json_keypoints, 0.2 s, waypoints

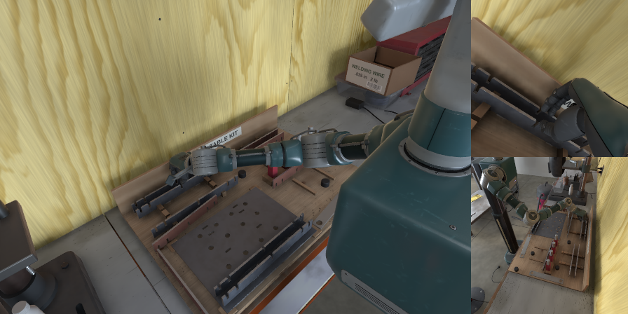R 702 3 96, 30 -2 -95, 95 -6 30, 13, tips 15 33 124, 23 61 126, 7 60 126, -10 40 66, -21 39 60. Base. Camera 22 350 749, 58 -53 -62, -70 -71 -6
{"arm": {"points": [665.9, 5.7, 210.3, 686.6, 3.8, 91.0, 717.6, 1.9, 100.8], "thumb": [14.9, 32.9, 124.4], "index": [23.2, 60.5, 125.9], "middle": [6.7, 60.3, 125.6], "ring": [-9.7, 40.4, 66.3], "little": [-21.1, 39.0, 59.6]}, "base": [0.0, 0.0, 0.000]}

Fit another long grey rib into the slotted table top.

{"arm": {"points": [669.9, 5.5, 204.5, 691.6, 3.8, 85.4, 722.4, 2.0, 95.5], "thumb": [14.9, 32.2, 124.4], "ring": [-9.8, 40.5, 65.9], "little": [-20.9, 38.9, 59.7]}, "base": [-0.2, -0.1, 0.000]}
